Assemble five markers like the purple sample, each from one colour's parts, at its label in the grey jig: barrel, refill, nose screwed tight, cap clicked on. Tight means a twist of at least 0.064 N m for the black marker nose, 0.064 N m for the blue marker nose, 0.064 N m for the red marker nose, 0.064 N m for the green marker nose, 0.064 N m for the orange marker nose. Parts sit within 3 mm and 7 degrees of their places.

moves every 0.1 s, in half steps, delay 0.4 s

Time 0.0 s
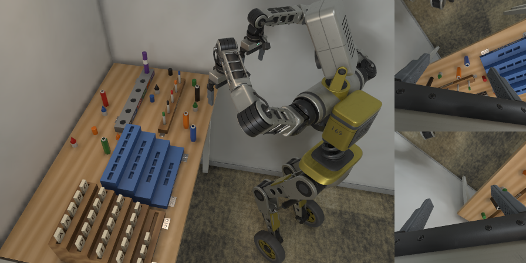C548 R561726547500600500423500437110e627683572 L526717485500600500422500437110e543676416

hold
R500494500 L500494500
R500480500e500482500 L500480500e500482500
R500464500e500464500 L500464500e500464500
R500456500e500456500 L500456500e500456500
R500458500e500458500 L500458500e500458500
R500468500e499462503 L500468500e499462498
R500484500 L500484500
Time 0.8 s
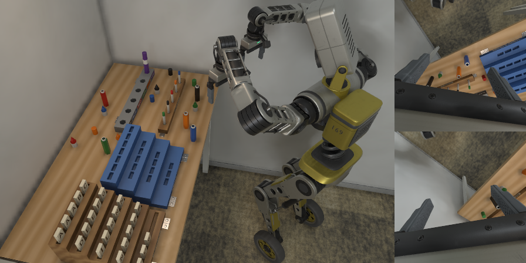C548 R560723547500600500423500437110e627681572 L526714485500600500422500437110e544675416

R500496500
hold
hold
hold
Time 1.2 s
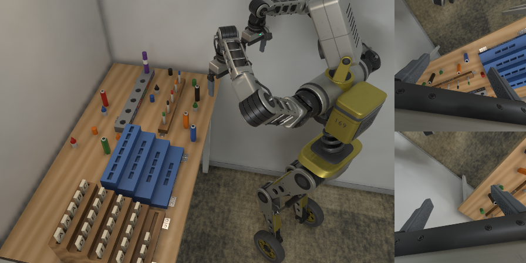C548 R561715547500600500423500437110e627672572 L526706485500600500422500437110e543666416

hold
B500500502
B501500506
B501500512
B502500518
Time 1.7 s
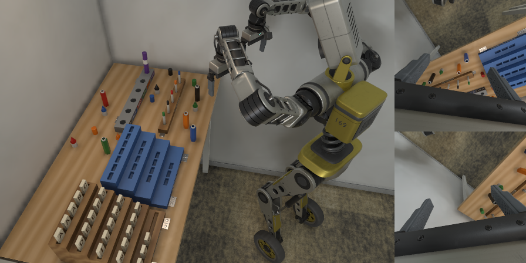C548 R561715547500600500423500437110e627672572 L526706485500600500422500437110e543665416

B502500523
R499500498 B503500528
B503500534
L499500498 B503500539
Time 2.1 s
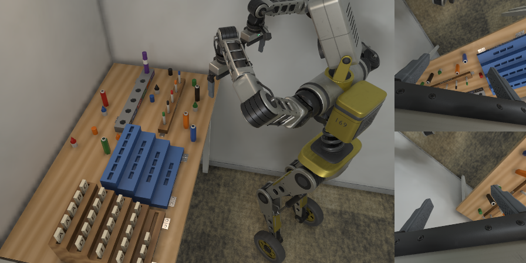C548 R559715545500600500424500435110e626672572 L526706482500600500424500435110e545665415

B504500543
B505500548
L500500500 B505500553
B505501557
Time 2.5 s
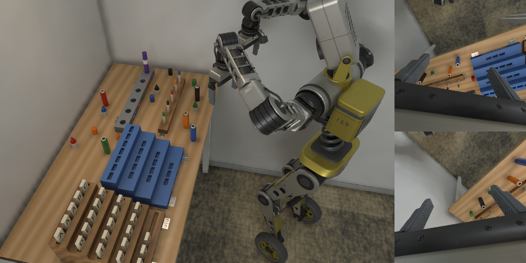C548 R552715538500600500430500428110e617672571 L526706473500600500430500428110e550665408

B505501561
R499500498 B506500564
B506500568
B507500571
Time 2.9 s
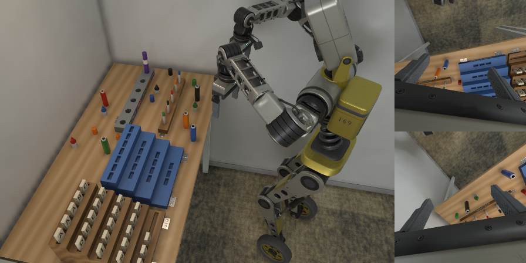C548 R545715528500600500440500420110e604672569 L526706460500600500440500420110e560665397

B507501575
B507501577
L502500499 B507501579
B508500581
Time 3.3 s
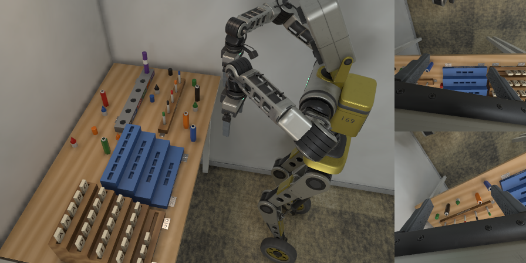C548 R535715509500600500459500409110e586672562 L532706438500600500459500409110e576665385

B508500583
R500500500 B508501585
B508501586
B508501586
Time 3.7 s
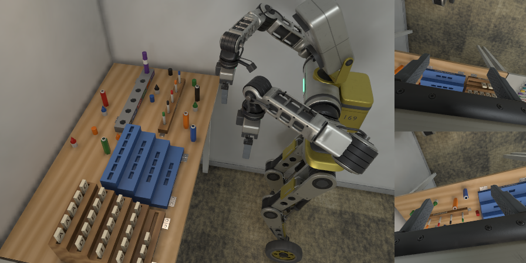C548 R529715486500600500482500402110e566672550 L544706416500600500482500402110e598665376

B507500586
B507500586
B508501586
B508501585
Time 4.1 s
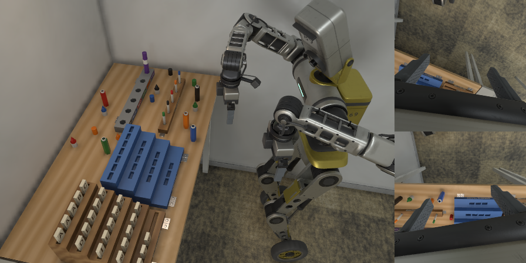C548 R530715460500600500508500400110e549672532 L561706396500600500508500400110e624666371

L499500498 B508501583
B508500582
B508500580
B507500578
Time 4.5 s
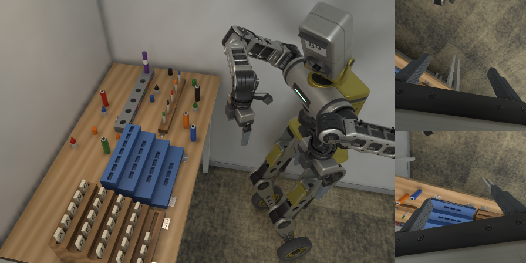C548 R537715435500600500533500406110e537672509 L584706382500600500533500406110e651666374

B507501576
B507501573
B506501570
B506500567
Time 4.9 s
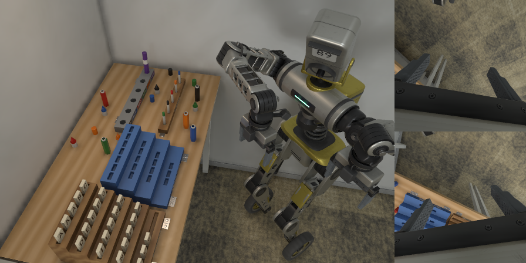C548 R549715414500600500555500417110e531672486 L607706374500600500555500417110e675666383

B506500563
B505500559
B505500554
B505500550
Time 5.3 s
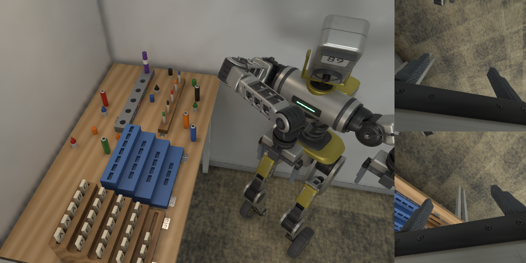C548 R562715400500600500570500429110e531672464 L627706371500600500570500429110e694666395

R498500501 L498500501 B504501546
L497500499 B504501541
B503500536
B503500531
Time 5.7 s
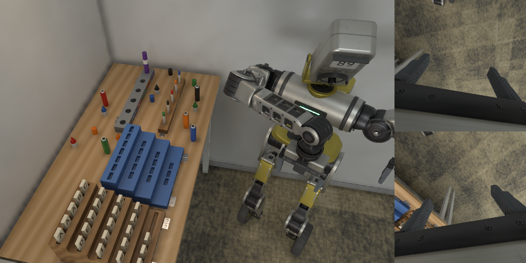C548 R578715388500600500583500444110e534672447 L648706374500600500583500444110e707666409

B502500526
B502500520
B501500514
R498500501 L497500499 B501500509
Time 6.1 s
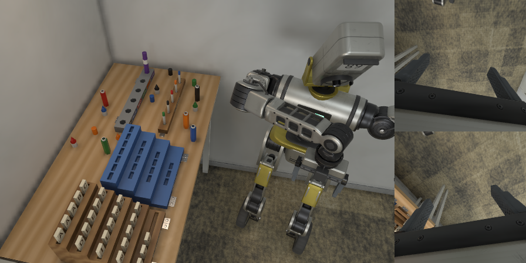C548 R589715383500600500589500455110e538672435 L660706377500600500589500455110e715665419

hold
B502500498
B504500491
B508500483
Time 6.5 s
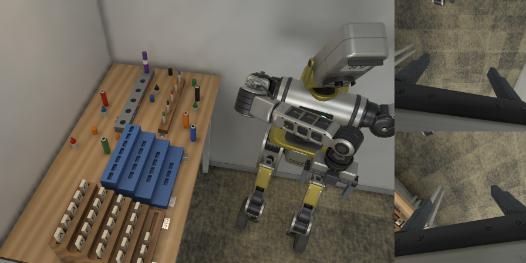C548 R594715381500600500592500460110e541672429 L665706379500600500592500460110e718665425

B512500475
R496500498 B516499468
B519499461
L497500499 B522499455
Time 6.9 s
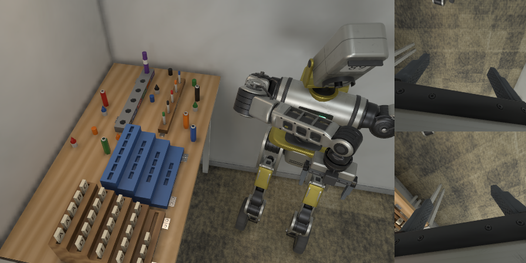C548 R593715381500600500591500459110e540672429 L664706377500600500591500459110e717665424

B524499449
B527499443
R498500501 B530498438
B532498433
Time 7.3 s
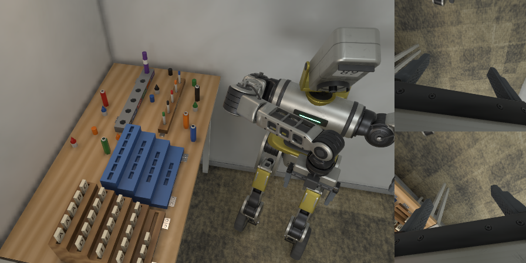C548 R578715377500600500586500449110e533672430 L649706366500600500586500449110e709665409

L497500499 B534498429
B536498425
B538497422
R498502501 B539497419
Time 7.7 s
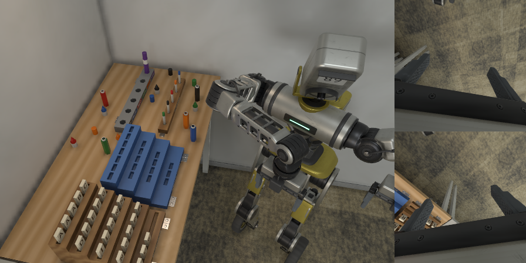C548 R555715374500600500576500435110e520672435 L622706351500600500576500435110e690665384

B539497418
B539497417
B540497416
B540497416
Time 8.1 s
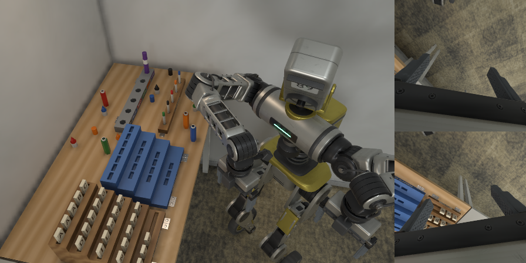C548 R524715377500600500559500419110e505672444 L584706339500600500559500419110e659665356

L498500501 B540497417
B539497419
B538497421
B536497424
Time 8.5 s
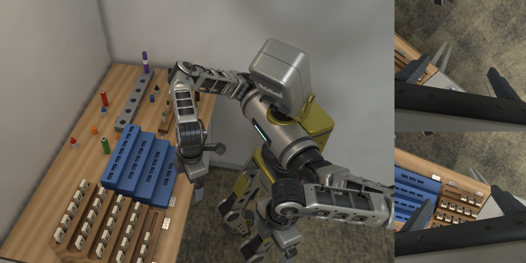C548 R497715387500600500540500408110e491672458 L547706336500600500540500408110e618665334

B535497427
B533498431
B531498436
L502500499 B528499441
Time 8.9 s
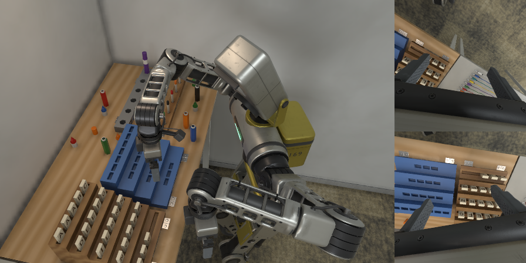C548 R466715407500600500513500401110e480672475 L500706345500600500513500401110e573665324

R502498499 B525499447
B522499453
B520499459
B517500465
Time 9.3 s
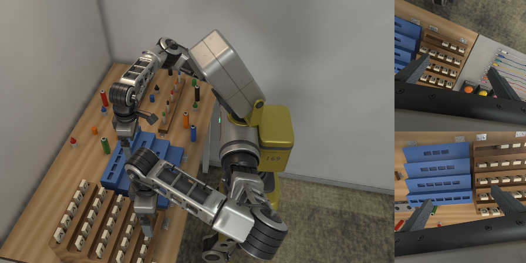C548 R447715427500600500493500400110e475672491 L468706359500600500493500400110e534665324

L502500499 B513500472
R501500497 B509500480
B506500488
B503500495
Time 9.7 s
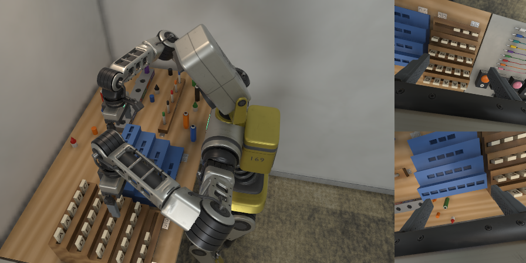C548 R437715442500600500479500402110e474672502 L449706372500600500479500402110e508665328

L501500497
hold
hold
hold
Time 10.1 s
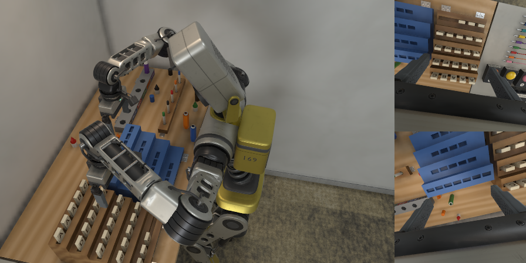C548 R434715448500600500474500404110e474672507 L442706377500600500474500404110e496665331

hold
R519514533500510500460
R539530567500520500460
R552540592500526500460
R557544601500530500480
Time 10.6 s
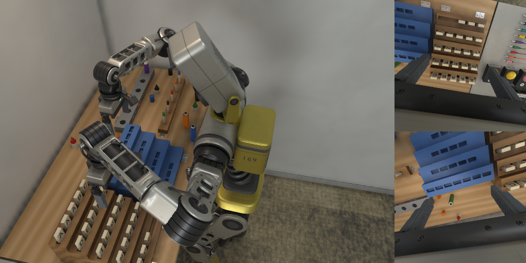C548 R434715448500600500474500404110e474672507 L442706377500600500474500404110e496665331

R560546602500532500500e554510608
R562546602499530498500e562514602
R562546602501530497500e568520597
R561546603501530497500e574528591
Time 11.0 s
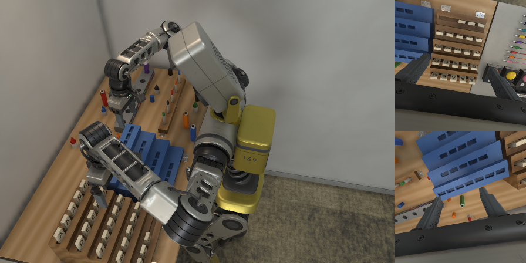C548 R441720460500600500462500407065e477672522 L442706377500600500474500404110e496665331

R561546603502532499500e583534586
R561546603502532499500e593540580
R561546603500530500500e603548572
R559546605500530500500e608558562
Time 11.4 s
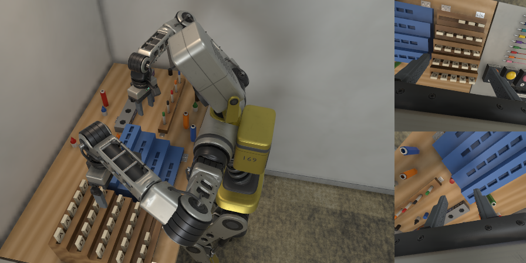C548 R452729479499600499444499417050e491676545 L442706377500600500474500404110e496665331

R561546603502530499500e616564552
R561546603502530499500e622568538
R559546605502530499500
R559546605502532499500
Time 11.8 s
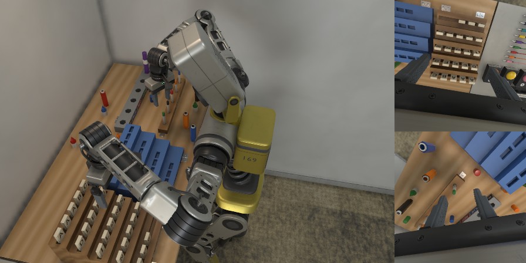C548 R467741505500600499424499435050e511685563 L442706377500600500474500404110e496665331

R562546605502532499500
R562546605502530499500
R559546605502530499500e599564467
R554542600502530499500
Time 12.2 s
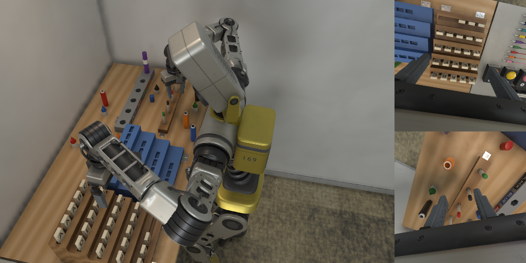C548 R480751527499600500411499454050e538700571 L442706377500600500474500404110e496665331

R548536586500524500500
R539528567502516499500
R521516539502508499500
hold
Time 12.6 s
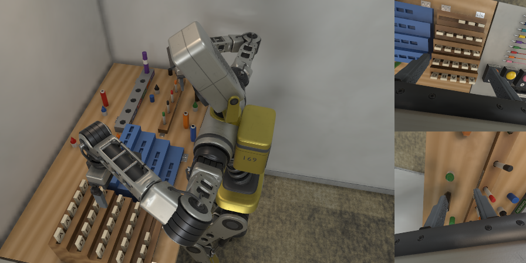C548 R493761549500600500403499476050e563715567 L442706377500600500474500404110e496665331

hold
hold
R502524499
R502548499500498500500e507506496
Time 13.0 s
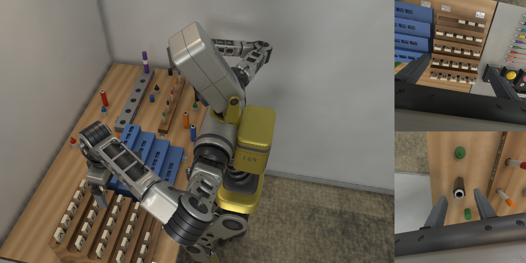C548 R502767563500600500401500489050e573721561 L442706377500600500474500404110e496665331

R503548501
R500532500500500500460
R502516499500500500460
R500504500500500500471
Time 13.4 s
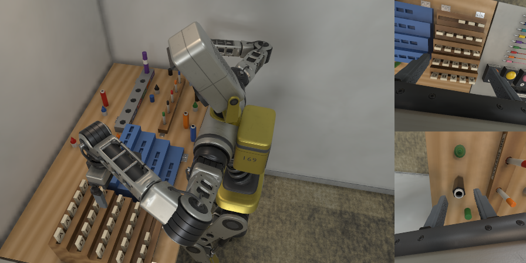C548 R502768563500600500401500489050e574720561 L442706377500600500474500404110e496665331

R500502500500500500500
hold
R500498500
R497488499
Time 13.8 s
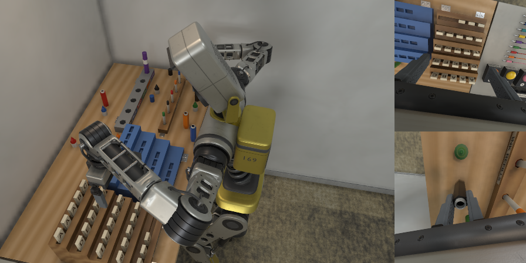C548 R502776563500600500401500488023e574721561 L442706377500600500474500404110e496665331

R478464490500498500500
R456440477500496500500
R435426464500494500500
R422422458500494500500
R415420455500494500500
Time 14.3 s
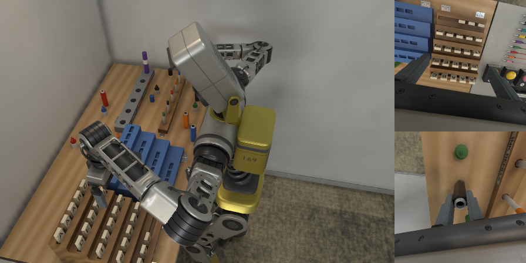C548 R502775563500600500401500488023e574721561 L442706377500600500474500404110e496665331

R413424454500494500500
R412450452500494500500e398434511
R411480450498494501500
R403506450499494503500
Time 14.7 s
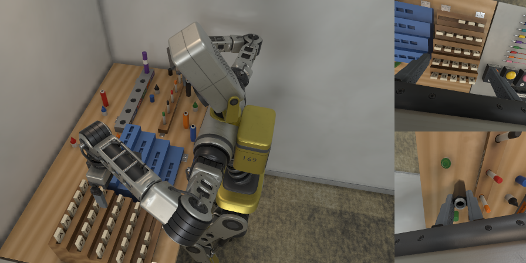C548 R489761556500600500401500484023e560713568 L442706377500600500474500404110e496665331

R396526445501492502500
R392534443500492500500
R391534441498494501500
R391532441499494503500
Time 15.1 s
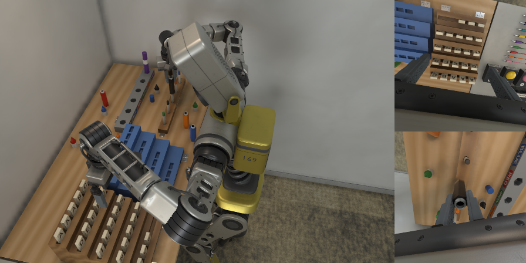C548 R470749546501600500402501480023e537700571 L442706377500600500474500404110e496665331

R392532443501494502500e390500444
R395532443501492502500e397502435
R399532446499492503500
R414528456
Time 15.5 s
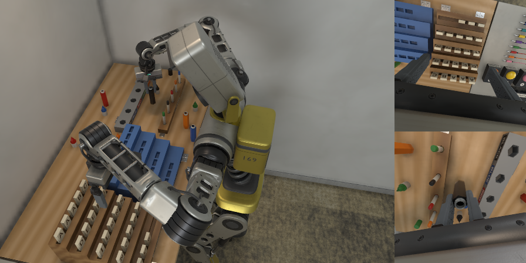C548 R447755533501600500403501475023e511694565 L442706377500600500474500404110e496665331

R434522467
R463512485501498502500
hold
R499500503
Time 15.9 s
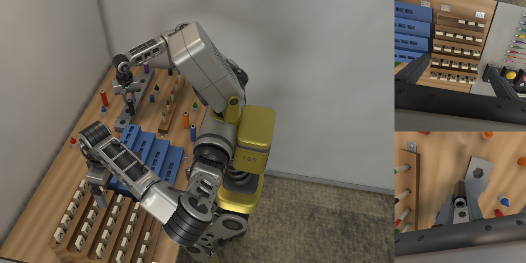C548 R424762521501600500405501470023e488695552 L442706377500600500474500404110e496665331

hold
R501502502
R501508502
R502516503
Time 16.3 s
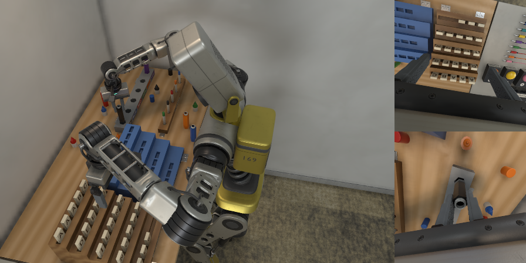C548 R415765516500600500405500469023e480697544 L442706377500600500474500404110e496665331

R501524502
R500530500
R500536500
R501536502
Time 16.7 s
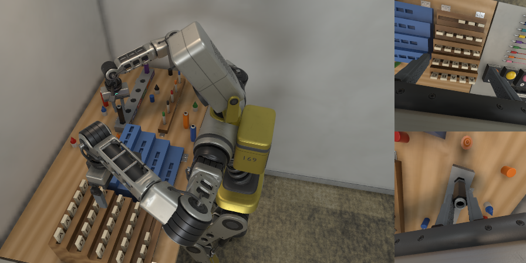C548 R415765516500600500405500469023e481698545 L442706377500600500474500404110e496665331

R501522502
hold
hold
R499502503500500500521
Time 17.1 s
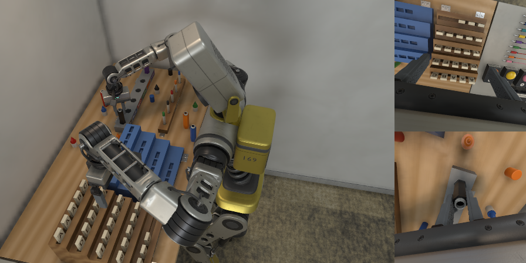C548 R415772516500600500405500469023e480701545 L442706377500600500474500404110e496665331

hold
R500500500
hold
R502482499502502499500
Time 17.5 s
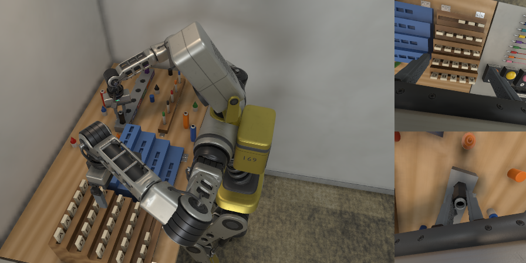C548 R416774516500600500405500469023e480702545 L442706377500600500474500404110e496665331

R503454498503508501500
R519444493505522501506
R548458488510540501500
R579478481514558501500e530456520
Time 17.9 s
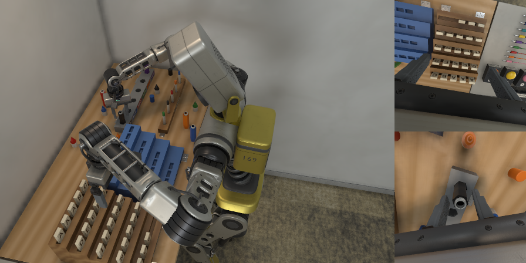C548 R416775517500600500405500469044e480702545 L442706377500600500474500404110e496665331

R606492475521576500500
R622500470523586496500
R626502470521588492500
R624504471519588489500e508476498
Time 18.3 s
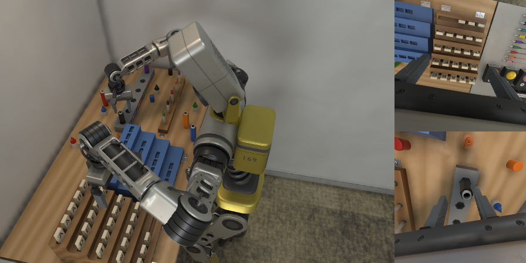C548 R421765515499600504401500485050e483696547 L442706377500600500474500404110e496665331

R626504470517588485500e504482495
R626504470515588482500e508488502
R626504470513588479500
R625504468510588478500
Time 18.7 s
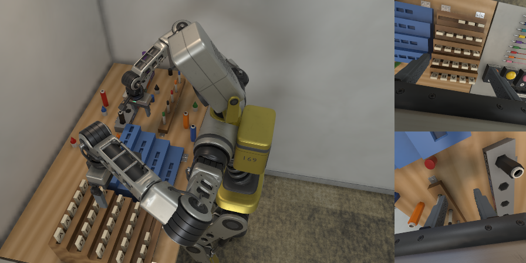C548 R445764509508598518410500543050e488688549 L442706377500600500474500404110e496665331

R623502469506586478500
R609502473502574480500e545506536
R591502477500556484500
R560500483498536489500
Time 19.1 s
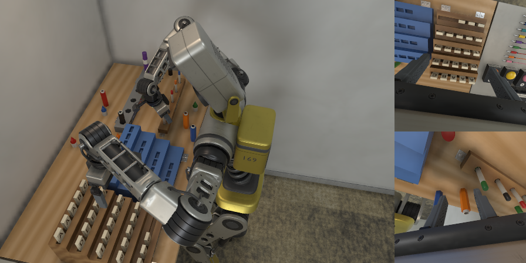C548 R472765503531594516454500589050e490685550 L442706377500600500474500404110e496665331

R527500491499516494500
hold
hold
hold
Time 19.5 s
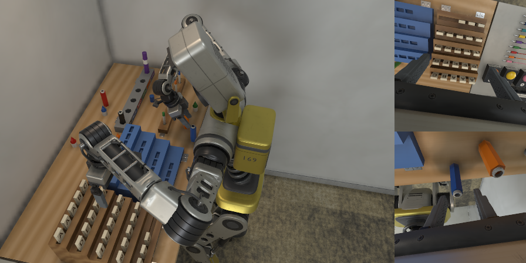C548 R496766497548588497506500600050e499686557 L442706377500600500474500404110e496665331

R497526499
R496552498e478544501
R498550497e481546504
R500534500500500500460
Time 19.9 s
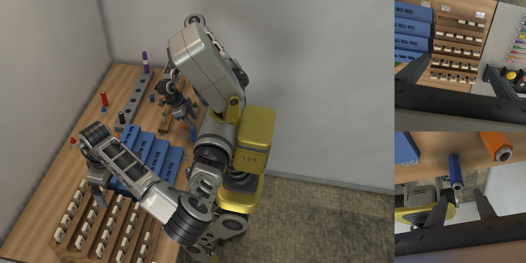C548 R499766496550587493513500599050e501687558 L442706377500600500474500404110e496665331

R500518500501500502460
R500506500501500502465
hold
R498502501498500501500
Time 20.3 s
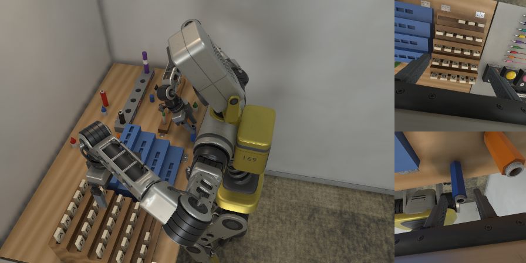C548 R499774496550586493513500599050e497694558 L442706377500600500474500404110e496665331

R498496501
R496488500500498500500
R478466510500488500500
R453444523500478500500
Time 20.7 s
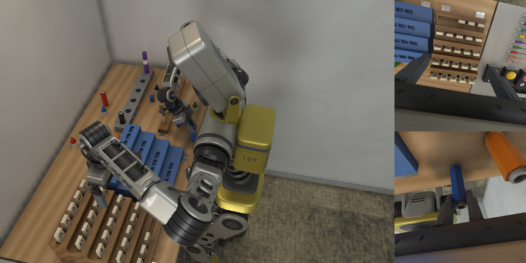C548 R499776496550587494513499599023e496695558 L442706377500600500474500404110e496665331

R430430534500470500500
R416426542500466500500
R409422546500464500500
R407426547500464500500
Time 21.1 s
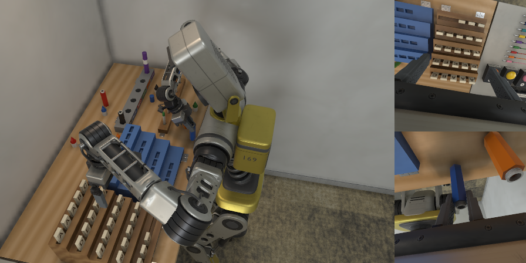C548 R497772497550587495509500600023e497693558 L442706377500600500474500404110e496665331

R406444548502464499500e475476469
R402468550502464499500e465488465
R396500552501464502500e456508465
R391526555501462502500e451522464
